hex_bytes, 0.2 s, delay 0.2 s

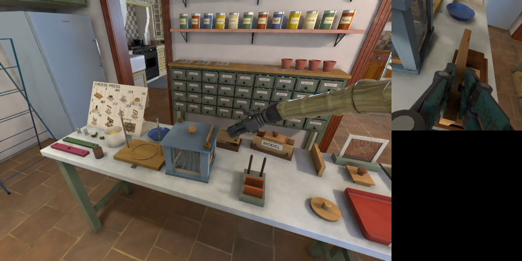R 189 471 788, -73 62 30, 39 2 92, 16. Base. Camera 581, 0 51 86, 100 0 0

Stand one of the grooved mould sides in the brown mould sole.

7BF80383A8047E9800ECD800800800
